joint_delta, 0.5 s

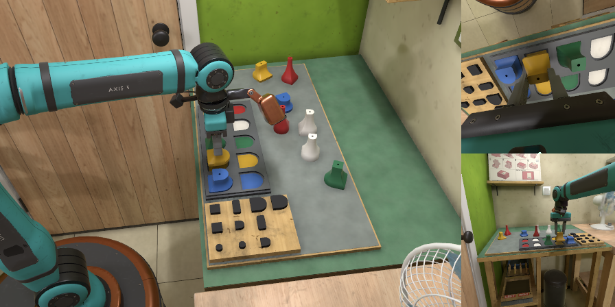R joints -17 -11 110 0 81 16, 522 138 92, 1 0 -100, -2 100 0, 36. Base. Camera 520 -623 823, 3 70 -71, 100 -8 -4

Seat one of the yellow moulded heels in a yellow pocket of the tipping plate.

R499501511506491498490 B500500500
